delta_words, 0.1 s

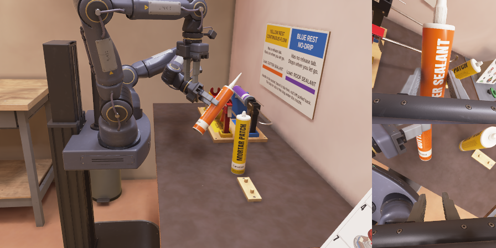R 25 225 1026, 0 100 0, 69 0 -73, 30. L 129 356 1156, 81 44 -38, -7 -56 -82, 48. Base. Camera 559, 1 36 93, 100 -4 0

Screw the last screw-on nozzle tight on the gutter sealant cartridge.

R right 0 L right 12 up 13 away 27 tipnear 1 ccw 8 tipleft 5 close 6 B500500500
